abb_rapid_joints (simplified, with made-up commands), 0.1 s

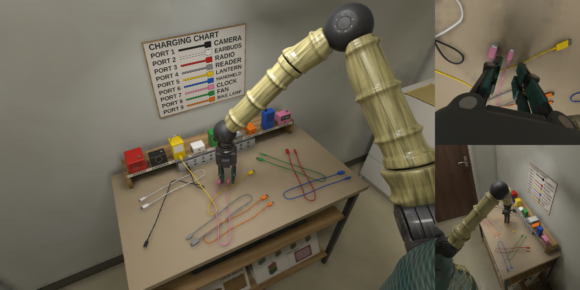R joints 153 36 -10 112 -40 -41 89, 617 -507 61, -2 3 -100, -99 -12 1, 30. Torso joints 478. Base. Camera 477 211 852, 18 -74 -64, -98 -19 -5
MoveAbsJ [153.2,36.0,-10.0,111.7,-40.3,-40.9,88.9], v10, fine, tool0;
g_MoveTo 30.5;
Set_torso [478.4];
Set_base [0.0,0.0,0.0];

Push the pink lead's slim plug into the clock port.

MoveAbsJ [151.5,36.1,-9.9,111.8,-40.9,-39.1,89.3], v150, fine, tool0;
Set_base [0.1,0.0,0.0];
